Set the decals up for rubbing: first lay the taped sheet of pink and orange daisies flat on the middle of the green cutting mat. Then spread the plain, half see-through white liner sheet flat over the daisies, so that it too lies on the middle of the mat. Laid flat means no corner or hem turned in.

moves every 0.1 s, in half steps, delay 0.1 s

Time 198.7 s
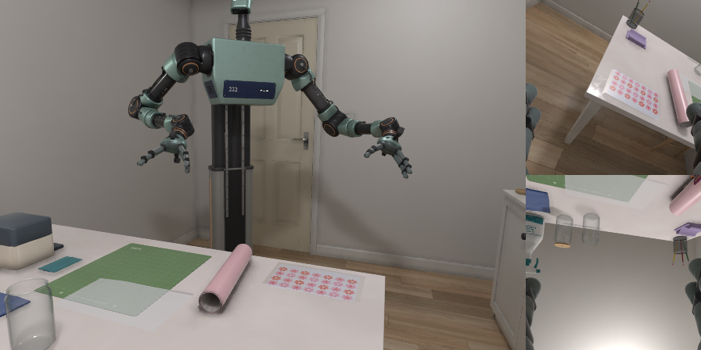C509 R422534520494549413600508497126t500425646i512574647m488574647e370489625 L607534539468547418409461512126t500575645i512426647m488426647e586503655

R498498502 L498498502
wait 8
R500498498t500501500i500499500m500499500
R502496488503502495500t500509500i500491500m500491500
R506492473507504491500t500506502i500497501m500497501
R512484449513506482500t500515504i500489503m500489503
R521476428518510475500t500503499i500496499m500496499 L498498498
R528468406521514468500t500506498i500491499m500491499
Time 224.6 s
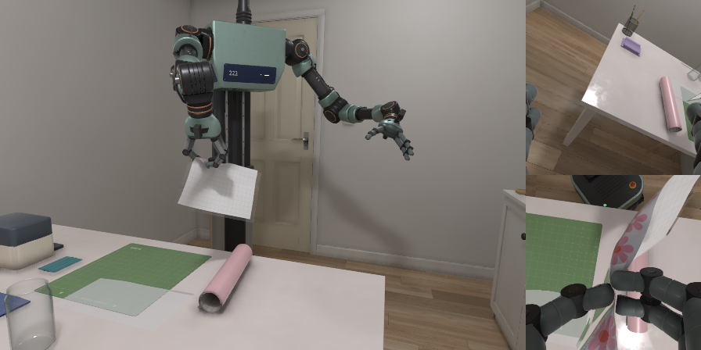C509 R460529474498591542600504496000t500492628i512506630m488507630e441464526 L607518539468547418409461512126t500575645i512426647m488426647e586487656

R423522510509446507500
R423522512509448507500
R423524512509446507500
R425524514509446507500
R429520513509448507500
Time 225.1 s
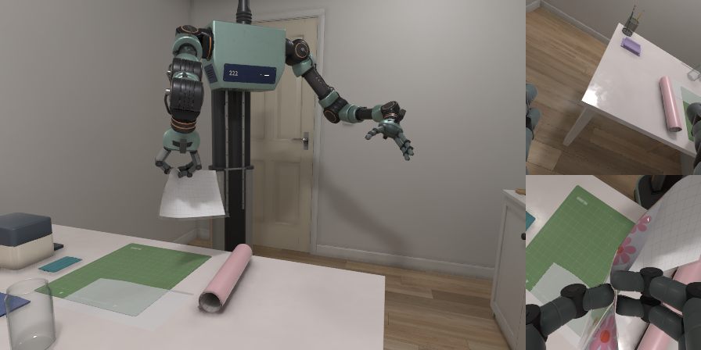C509 R440535476473586543590507543000t500492628i512506630m488506630e439466527 L607518539468547418409460512126t500575645i512426647m488426647e586487656

R435520512511448508500
R443516509513448508500
R447516510516448510500
R449516510516450510500
R455514509514454510500
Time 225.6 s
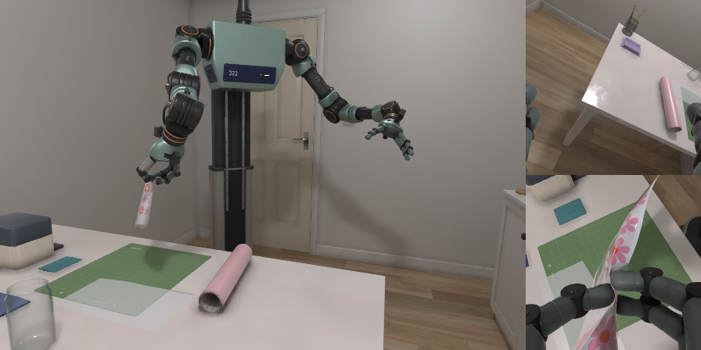C509 R424540477448578535561505579000t500492628i512506630m488506630e436475533 L607518539468547418409460512126t500575645i512426647m488426647e586487656

R463512508511460508500
R473508506507472507500
R481504507505482505500
Rm500498499
R496500503
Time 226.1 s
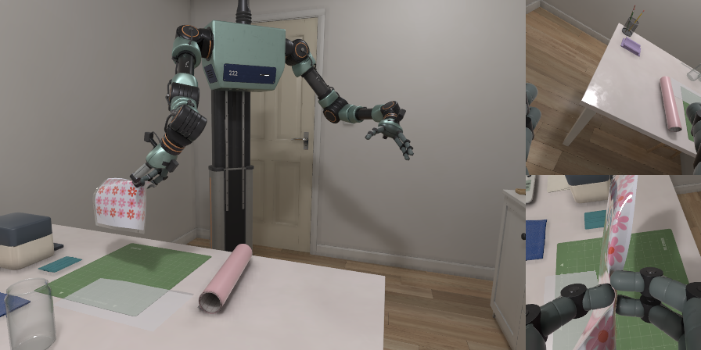C509 R417543478437573526541502591000t500492628i512506630m488506630e434482538 L607518539468547418409461512126t500575645i512426647m488426647e586487656

R498498500500500500500
R498498502
L498498502
R499506504e502506498 L498504502e499510496
R498518502e502518498 L498518502e499522496
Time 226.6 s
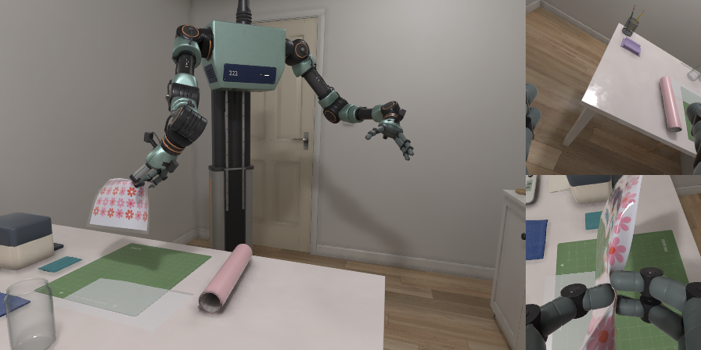C509 R417543478437573526541502591000t500492628i512506630m488506630e434482538 L607519539468547418409461512126t500575645i512426647m488426647e586487656

R498534502e501532496 L498534502e499538494
R500546500e503538495 L498546500e497546494
R500556502e505538493 L498556500e495552493
R498550502e503538495 L498550502e497548494
R498542502e502540498 L498542502e499544496
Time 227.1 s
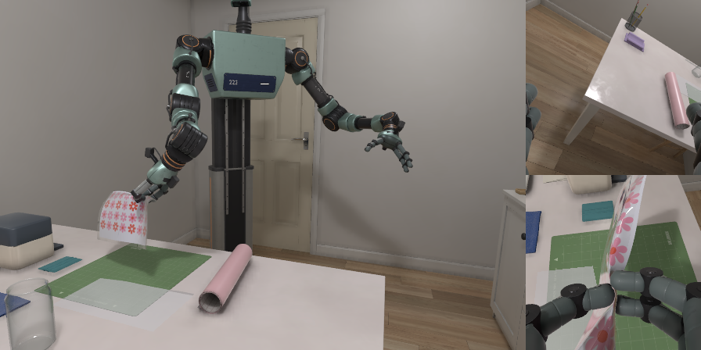C509 R418556478437573527541502591000t500492628i512506630m488506630e435492538 L607531539468547418409460512126t500575645i512426647m488426647e585499655

R498538502e500542498 L498538502e501544496
R499540504e502542498 L498540502e499546496
R498542502e502542498 L498542502e499546496
R498540502e502542498 L498540502e499544496
R498532502e500542500 L498532502e502542498
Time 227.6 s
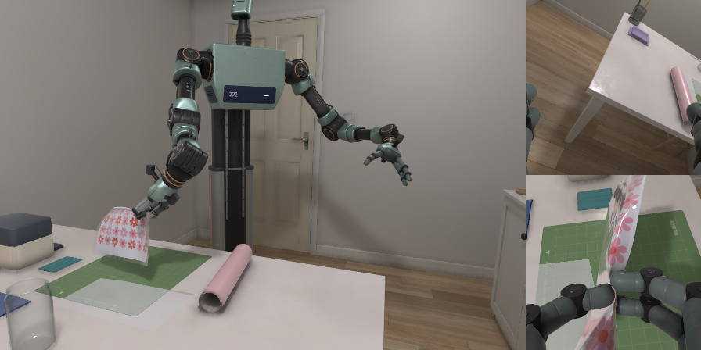C509 R418567478437573527541502591000t500492628i512506630m488506630e435504538 L607543539468547418409460512126t500575645i512426647m488426647e585510655

R498518502e498532500 L498516502e504528499
L498504502
hold
hold
hold
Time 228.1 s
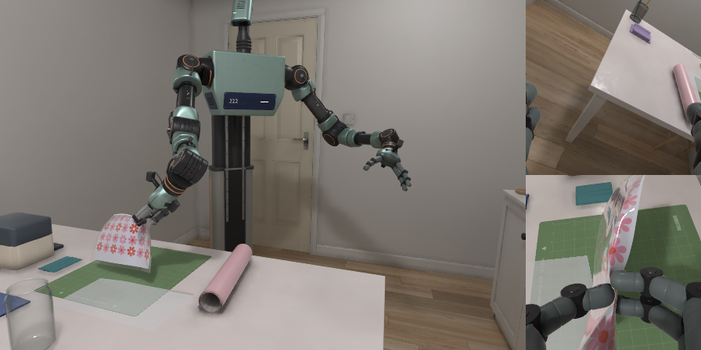C509 R417569478437573527541502591000t500492628i512506630m488506630e434508538 L607545539468547418409461512126t500575645i512426647m488426647e586514656

hold
hold
hold
hold
hold
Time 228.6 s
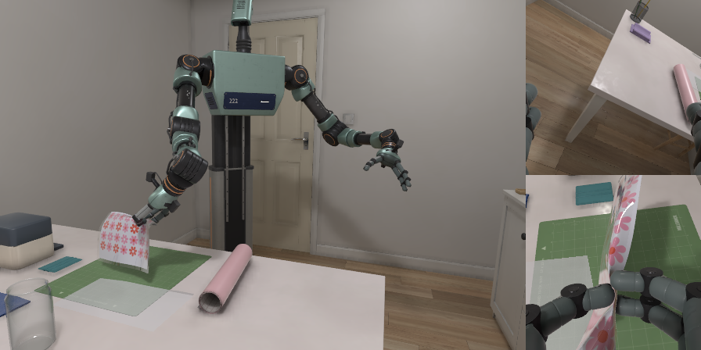C509 R418569478437573527541502591000t500492628i512506630m488506630e435508538 L607545539468547418409460512126t500575645i512426647m488426647e586514656

hold
hold
hold
hold
hold
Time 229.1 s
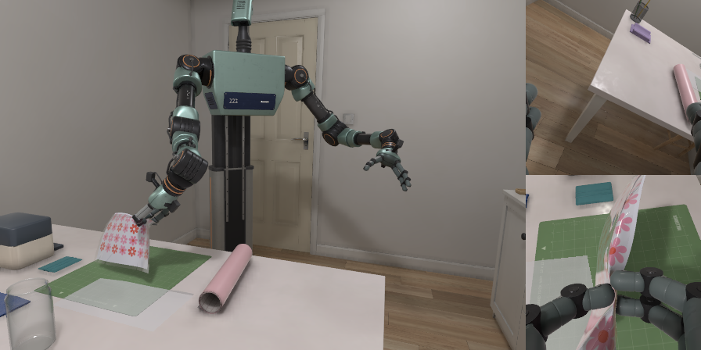C509 R418569478437573527541502591000t500492628i512506630m488506630e435508538 L607545539468547418409460512126t500575645i512426647m488426647e586514656

hold
hold
hold
hold
hold
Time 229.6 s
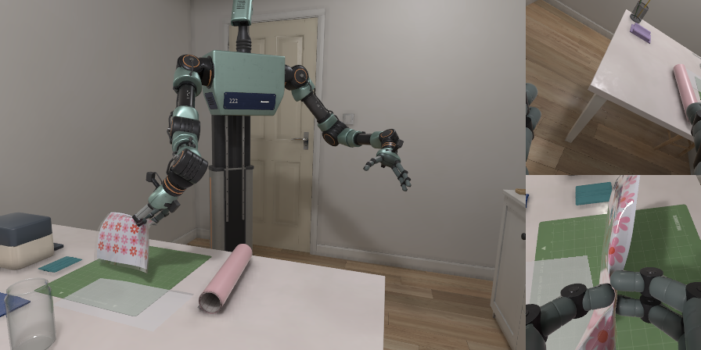C509 R418569478437573527541502591000t500492628i512506630m488506630e435508538 L607545539468547418409461512126t500575645i512426647m488426647e586514656

hold
hold
hold
hold
hold
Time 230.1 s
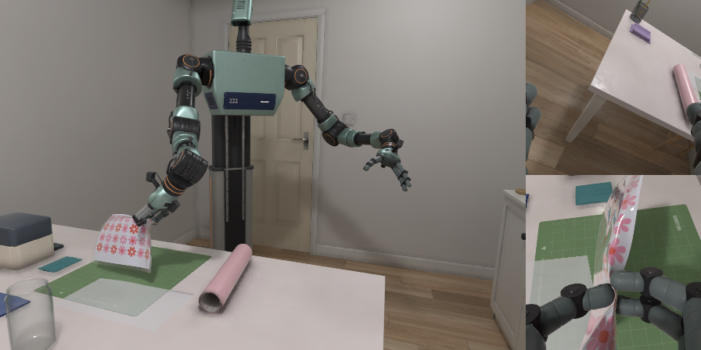C509 R418569478437573527541502591000t500492628i512506630m488506630e435508538 L607545539468547418409460512126t500575645i512426647m488426647e586514656

hold
hold
hold
hold
hold
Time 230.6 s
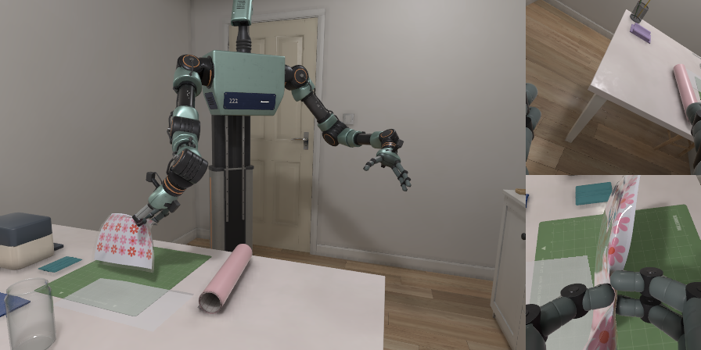C509 R418569478437573527541502591000t500492628i512506630m488506630e435508538 L607545539468547418409461512126t500575645i512426647m488426647e586514656

hold
hold
hold
hold
hold
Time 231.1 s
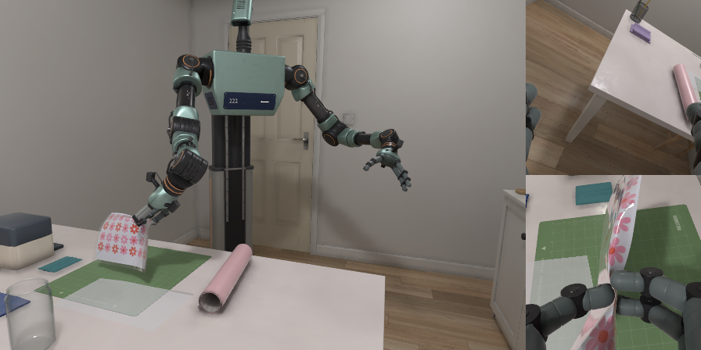C509 R418569478437573527541502591000t500492628i512506630m488506630e435508538 L607545539468547418409460512126t500575645i512426647m488426647e586514656

hold
hold
hold
hold
hold
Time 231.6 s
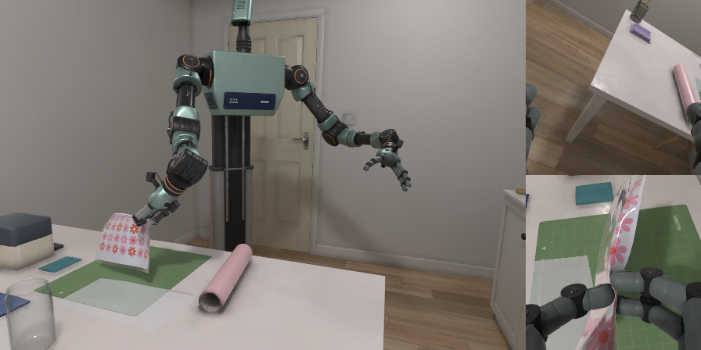C509 R418569478437573527541502591000t500492628i512506630m488506630e435508538 L607545539468547418409460512126t500575645i512426647m488426647e586514656

hold
hold
hold
hold
hold
